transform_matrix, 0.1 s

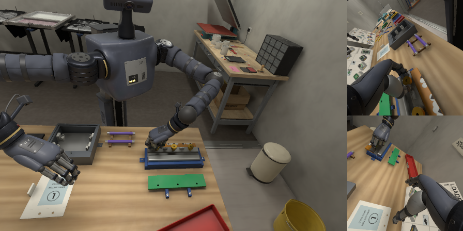R 329 -461 197, 0 0 -100, 80 60 0, 96, tips 15 -12 123, 21 106 124, 4 106 125, -13 107 122, -28 104 102. L 381 -95 67, 0 1 -100, 64 76 1, 20, tips 14 -29 124, 24 -64 125, 7 -64 124, -10 -41 57, -21 -41 52. Base. Camera 733 -495 670, -46 64 -61, 74 66 13
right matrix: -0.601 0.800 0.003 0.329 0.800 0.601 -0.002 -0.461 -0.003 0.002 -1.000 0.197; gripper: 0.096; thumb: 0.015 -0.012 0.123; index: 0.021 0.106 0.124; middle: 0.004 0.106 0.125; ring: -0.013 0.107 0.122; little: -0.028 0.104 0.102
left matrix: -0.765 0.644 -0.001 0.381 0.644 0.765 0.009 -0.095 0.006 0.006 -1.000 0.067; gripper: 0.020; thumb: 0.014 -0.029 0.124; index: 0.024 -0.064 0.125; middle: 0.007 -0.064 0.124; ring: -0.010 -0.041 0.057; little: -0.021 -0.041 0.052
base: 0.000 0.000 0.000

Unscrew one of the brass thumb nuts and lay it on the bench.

right matrix: -0.601 0.799 0.003 0.330 0.799 0.601 -0.003 -0.461 -0.004 0.001 -1.000 0.196
left matrix: -0.956 0.292 0.005 0.381 0.292 0.956 0.001 -0.095 -0.005 0.002 -1.000 0.067; gripper: 0.005; thumb: 0.017 -0.041 0.121; index: 0.023 -0.057 0.123; middle: 0.006 -0.060 0.122; ring: -0.011 -0.042 0.057
